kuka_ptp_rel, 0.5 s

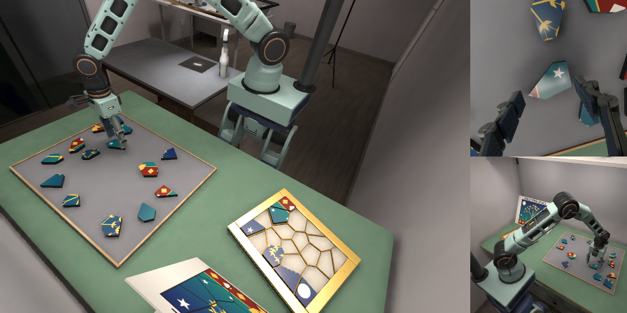R joints 41 51 4 90 -5 40 -30, 458 -337 52, -1 0 -100, -9 -100 0, 75. Torso joints 405. Base. Camera 754 327 628, -62 -33 -71, -56 82 11

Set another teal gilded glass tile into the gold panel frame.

PTP_REL {A1 -0.05, A2 1.33, A3 -0.07, A4 -0.65, A5 -0.06, A6 -0.70, A7 0.02}
